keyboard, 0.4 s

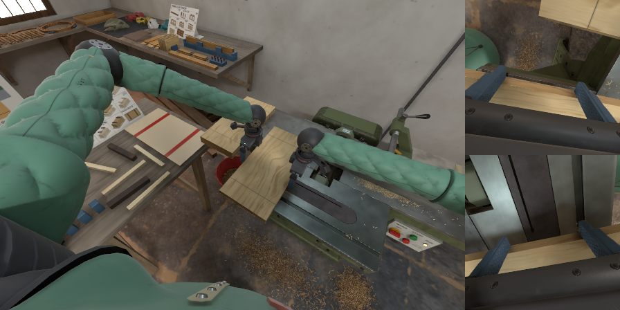R 264 667 455, 2 100 -1, -58 0 -81, 110. L 78 665 589, -2 100 1, 58 0 81, 110. Base. Head 16 49. Camera 1582, 0 76 65, 100 1 0

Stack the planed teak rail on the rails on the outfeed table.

R> a93 r5 w68 L> a92 r4 w67 B 0 0 -0.1
